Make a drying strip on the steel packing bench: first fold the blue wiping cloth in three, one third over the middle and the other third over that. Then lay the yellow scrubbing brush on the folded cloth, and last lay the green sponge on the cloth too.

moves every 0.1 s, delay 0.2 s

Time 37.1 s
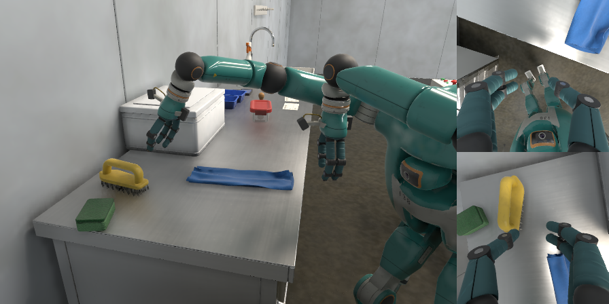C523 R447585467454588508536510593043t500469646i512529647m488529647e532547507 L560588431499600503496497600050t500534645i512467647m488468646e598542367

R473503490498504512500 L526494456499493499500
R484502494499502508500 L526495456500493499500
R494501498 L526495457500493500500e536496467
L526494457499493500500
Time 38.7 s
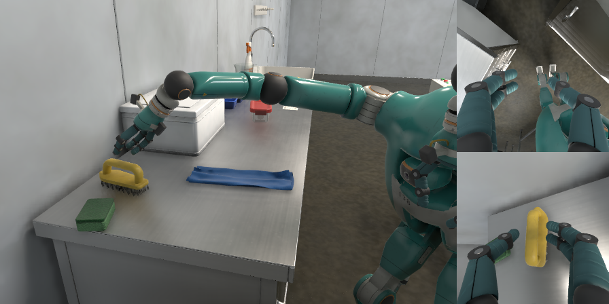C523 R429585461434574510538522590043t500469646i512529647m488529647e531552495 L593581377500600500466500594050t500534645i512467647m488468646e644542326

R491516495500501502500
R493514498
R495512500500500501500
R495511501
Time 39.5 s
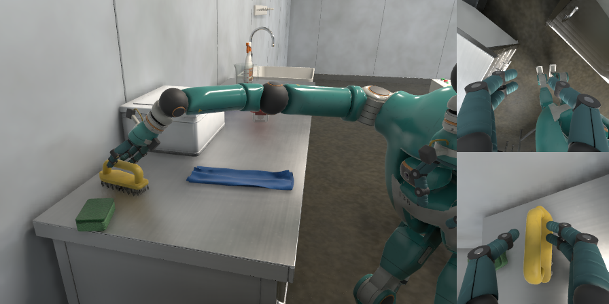C523 R425594460432572511539524589043t500469646i512529647m488529647e531557489 L592581377500600500466500594050t500534645i512467647m488468646e644542326

Rt500505500i500495500m500496500
Rt500512500i500488500m500488500
Rt500512500i500488500m500488500
Rt500503499i500498499m500498499
Rt500506498i500495498m500495498
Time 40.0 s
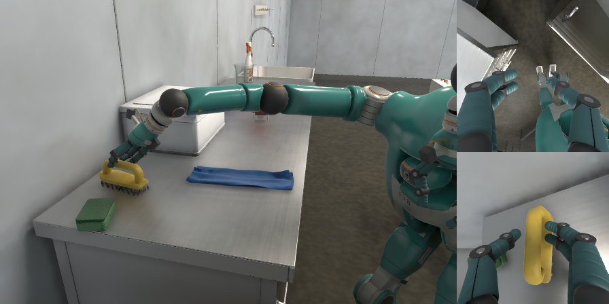C523 R425594460431572511539524589029t500476646i512523647m488523647e531557489 L593581377500600500466500594050t500534645i512467647m488468646e644542326

Rt500509497i500493498m500494498
hold
Rt500505499i500495499m500496500
Ri500494498m500496499
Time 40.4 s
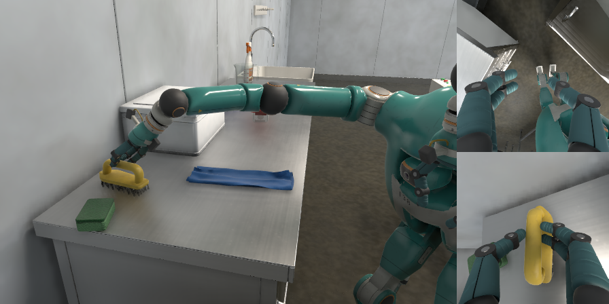C523 R425594460431572511539524589021t500481645i512519646m488519646e531557489 L593581377500600500466500594050t500534645i512467647m488468646e644542326

Rt500506498
Rm500495499
R501498500t500507498
R504489500
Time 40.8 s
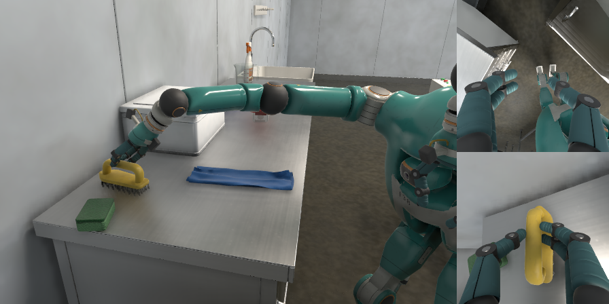C523 R425594460431572511539524589020t500481645i512519646m488518646e531557489 L593581377500600500466500594050t500534645i512467647m488468646e644542326

R507478501i500494499m500494498
R508475503t500506497m500492497
R507479502t500505498i500495499m500495498
R504489501t500504499m500496499
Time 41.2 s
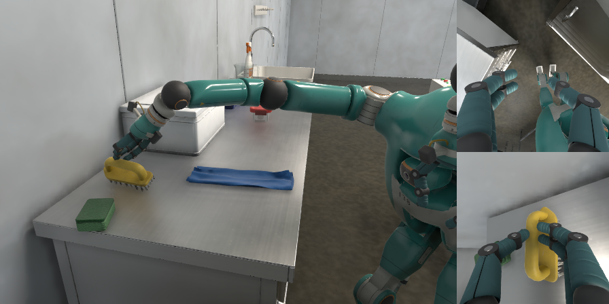C523 R427588460431572511539524589010t500487643i512514645m488514645e531555492 L593581377500600500466500594050t500534645i512467647m488468646e644542326

R501496500t500494503i500504501m500504502
Ri500505502
Rm500505502
Rt500496501i500504501m500504501
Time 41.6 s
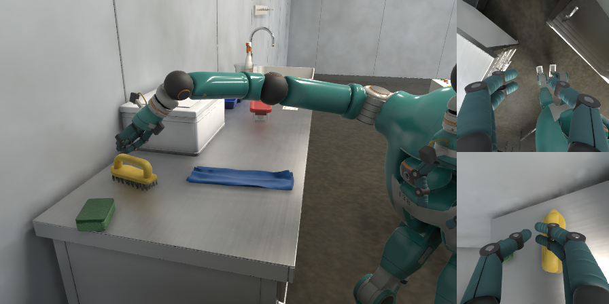C523 R428584461431572511539524589008t500487644i512513645m488513645e531551494 L593581377500600500466500594050t500534645i512467647m488468646e644542326

R504501505505503500500t500489501i500511501m500511501
R511502511512507500500t500486500i500514500m500514500
R513505512514509500500
R510509510513508500500
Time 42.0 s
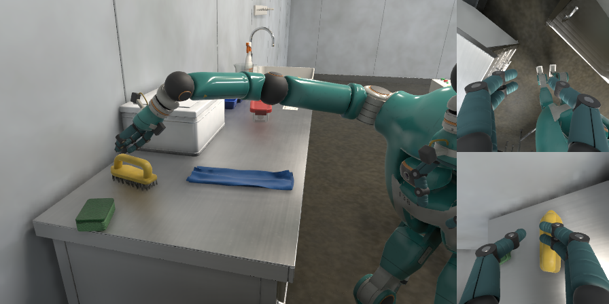C523 R429584462432571517542519589026t500478646i512521647m488521647e531551494 L593581377500600500466500594050t500534645i512467647m488468646e644542326

R506508506508505500500t500498500i500503500m500503500
R503503503503502500500
hold
R500500500
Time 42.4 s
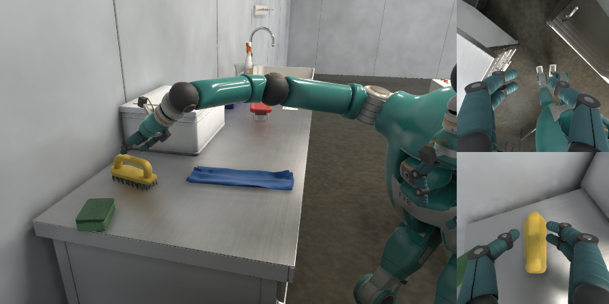C523 R433586466434567534550506586043t500469645i512529646m488530646e531552492 L592581377500600500466500594050t500534645i512467647m488468646e644542326

hold
hold
hold
R497508500
R493515501500501500500
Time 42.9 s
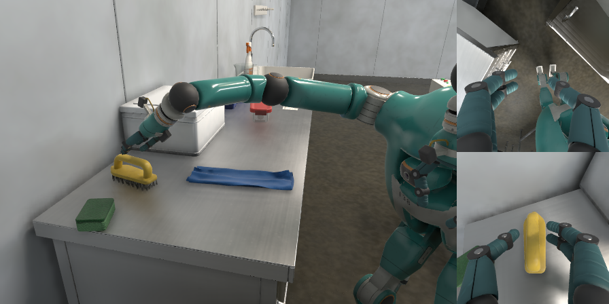C523 R433586467434567534550505586043t500469645i512530646m488530646e531552492 L593581377500600500466500594050t500534645i512467647m488468646e644542326

R493516501
R494513502
R495511502
R496510502
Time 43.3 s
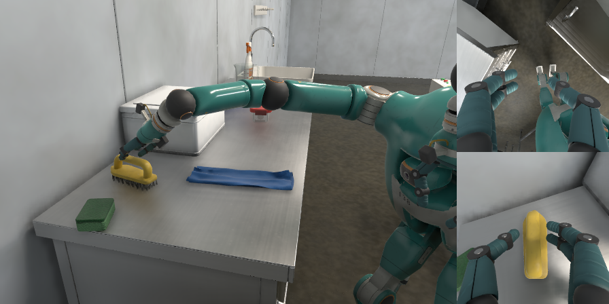C523 R431592467434567535551505586043t500469645i512530646m488530646e531556489 L592581377500600500466500594050t500534645i512467647m488468646e644542326

R497507501
hold
hold
hold
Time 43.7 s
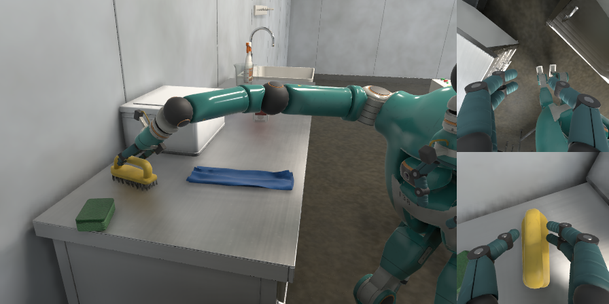C523 R429595468434567535551505586043t500469645i512530646m488530646e531557488 L593581377500600500466500594050t500534645i512467647m488468646e644542326

Rt500508500i500492500m500492500
Rt500512500i500488500m500489500
Rt500512500i500488500m500488500
Rt500501500i500499500m500499500
Rt500504498i500497499m500497499
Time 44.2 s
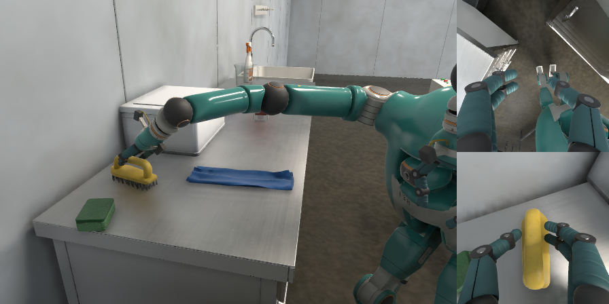C523 R429595468434567535551505586031t500475645i512524646m488524646e531557488 L593581377500600500466500594050t500534645i512467647m488468646e644542326

Rt500508497i500494498m500495498
Rt500512496i500491497m500492497
Rt500510497m500494498
Ri500490497
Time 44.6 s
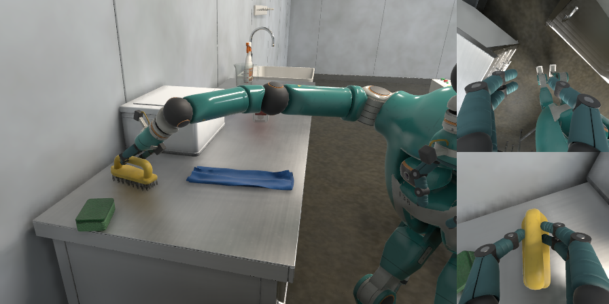C523 R429595468434567535551505586020t500481644i512520646m488517645e531557488 L593581377500600500466500594050t500534645i512467647m488468646e644542326

hold
hold
R504488500
R508477501
R509474501
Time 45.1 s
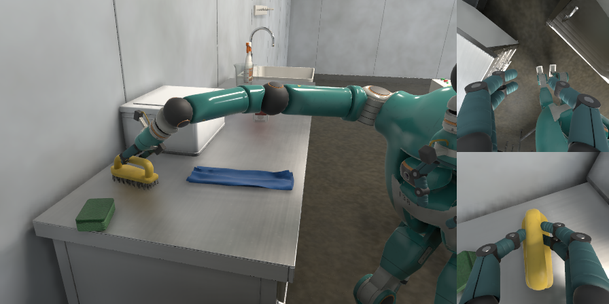C523 R430595468434567535551505586019t500482644i512520646m488517645e531556489 L593581377500600500466500594050t500534645i512467647m488468646e644542326

R507478501
R504487500
hold
R500500500
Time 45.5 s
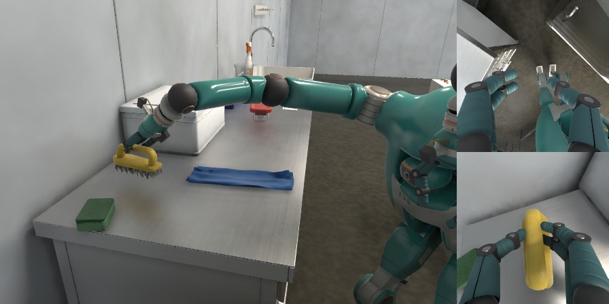C523 R433586468434567535551505586019t500482644i512520646m488516645e531552492 L593581377500600500466500594050t500534645i512467647m488468646e644542326

hold
R502498500
R511494501500496500500
R522489503500493499500
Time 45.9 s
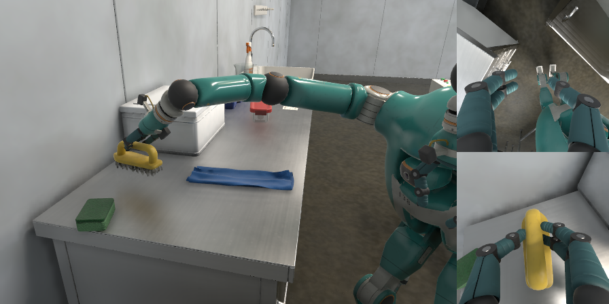C523 R433585468434567535551505586019t500482644i512520646m488517645e531551492 L593581377500600500466500594050t500534645i512467647m488468646e644542326

R535490505500493499500
R544495506500495500500
R548499506500495500500
R549500506500494499500
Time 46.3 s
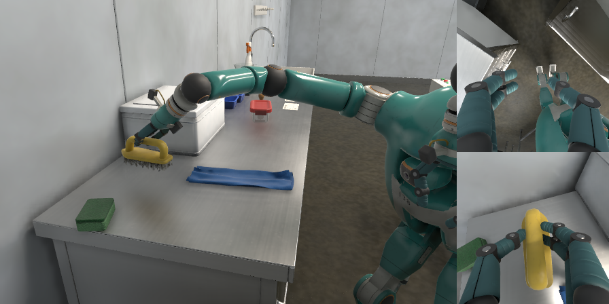C523 R442582469432567530544505590019t500482644i512520646m488516645e532547507 L593581377500600500466500594050t500534645i512467647m488468646e644542326

R550500506500494499500
R550500506500494499500
R549501506500494499500
R549502506500494499500e513494525
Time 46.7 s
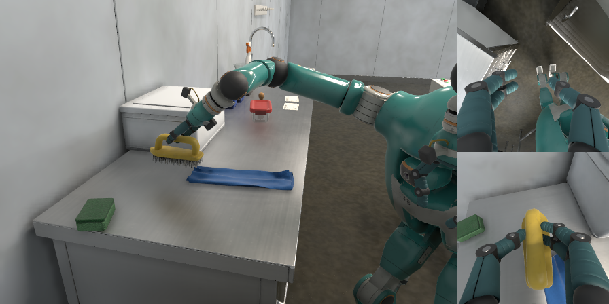C523 R463581471429567523536505593019t500482644i512520646m488516645e536544525 L593581377500600500466500594050t500534645i512467647m488468646e644542326

R546508505500494500500e513495524
R541514504500494500500
R528520503500496499500
R515522502500498499500
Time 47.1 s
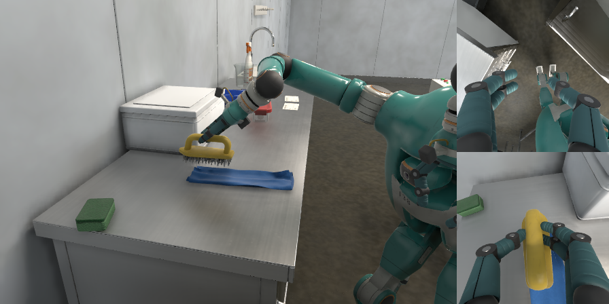C523 R484583473427567516526506596019t500482644i512520646m488516645e542542537 L593581377500600500466500594050t500534645i512467647m488468646e644542326

R506521501
R502516500
R500508499
R500503500
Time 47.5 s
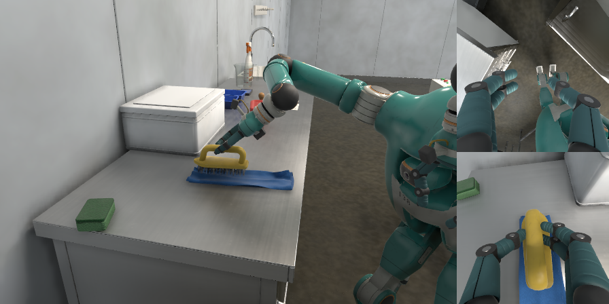C523 R493592474427567513522505597019t500482644i512520646m488516645e543544541 L593581377500600500466500594050t500534645i512467647m488468646e644542326

hold
hold
R500500500t500506498i500492497m500496499
R500501500t500502499i500497499m500499500
Rt500499500i500501500m500501500
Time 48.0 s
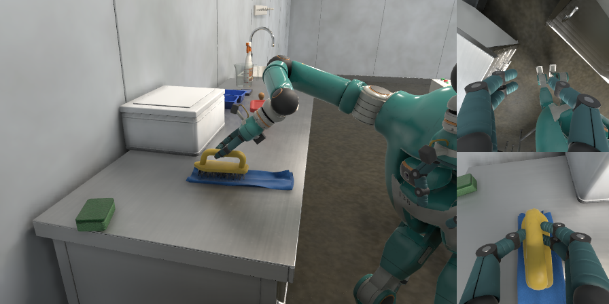C523 R493594474427567513522505597019t500482644i512520646m488516645e543545541 L593581377500600500466500594050t500534645i512467647m488468646e644542326

Rt500498500i500502500m500502500
Rt500497500i500503500m500503500
R501498499t500496500i500504500m500504500
R503486499t500488500i500511500m500513500
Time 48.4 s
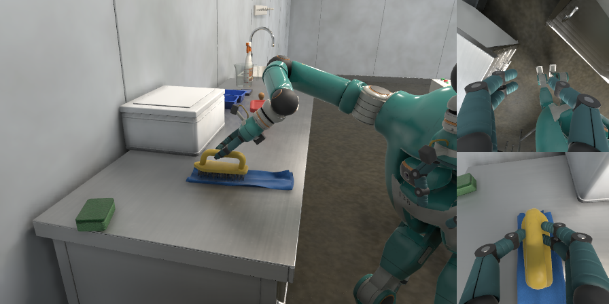C523 R493595474427567513522505597022t500480645i512522646m488518645e543545541 L593581377500600500466500594050t500534645i512467647m488468646e644542326

R503474499t500480500i500518500m500525500
R498469495500498501500t500475501i500524500m500529500
R491472489501497502500t500473500i500527500m500528500
R477483479501495503500t500476500i500525500m500523500
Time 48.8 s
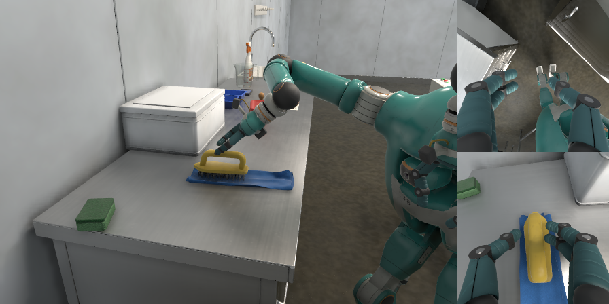C523 R494589474427567513522506597045t500469645i512532646m488531646e544544541 L593581377500600500466500594050t500534645i512467647m488468646e644542326

R465494470500493504500t500483500e489499478
R459500468500492505500m500507500e488502476
R458500467501491506500e488504475
R459501467501491505500
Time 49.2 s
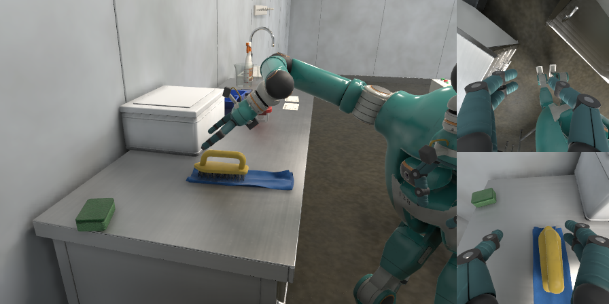C523 R484581465424564508515505599105t500439646i512561647m488561646e541542534 L593581377500600500466500594050t500534645i512467647m488468646e644542326

R459501468500492505500
R458501468500492506500
R458501467501492507500
R458502467501493507500
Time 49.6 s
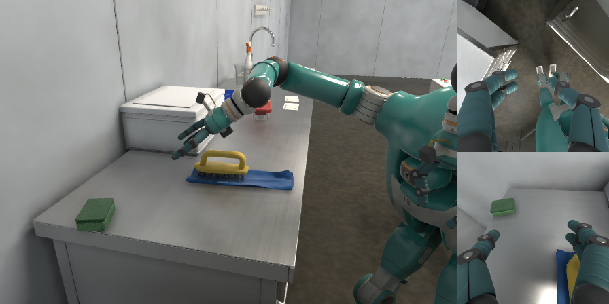C523 R466581451419558499502505600111t500435646i512564647m488564646e535545523 L593581377500600499466500594050t500534645i512467647m488468646e644542326

R458502467500493506500e493509465
R459507468501492507500e494510464
R462514470501492507500
R468528475501495505500
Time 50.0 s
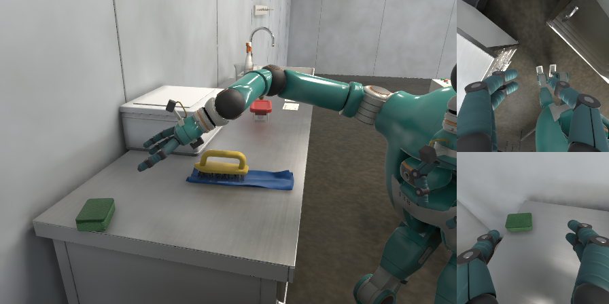C523 R445581434414550490490503599111t500435646i512564647m488564646e531550504 L593581377500600499466500594050t500534645i512467647m488468646e644542326

R476538481500497503500
R485537488500498502500
R492529494500499502500
R496516498
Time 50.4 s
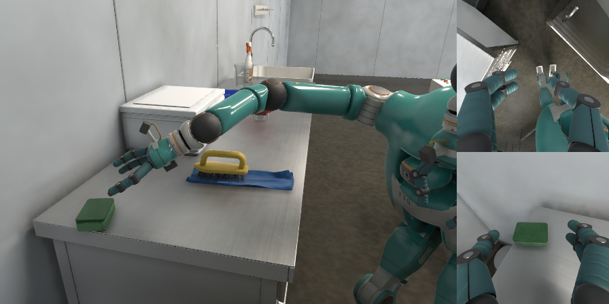C523 R433591425412545485483500599111t500435646i512564647m488564646e530558493 L593581377500600500466500594050t500534645i512467647m488468646e644542326

R499506500
hold
hold
R492507498
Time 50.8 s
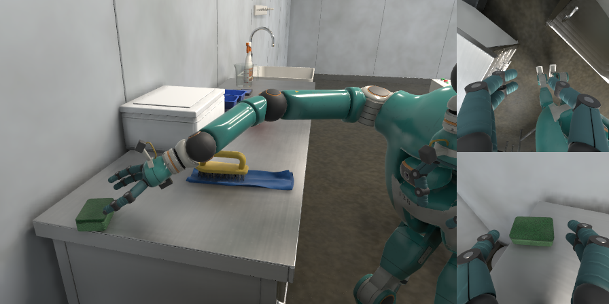C523 R431599423412544484482500598111t500435646i512564647m488564646e530563489 L593581377500600500466500594050t500534645i512467647m488468646e644542326

R485513495500501500500
R486515495
R489513497
R490513499
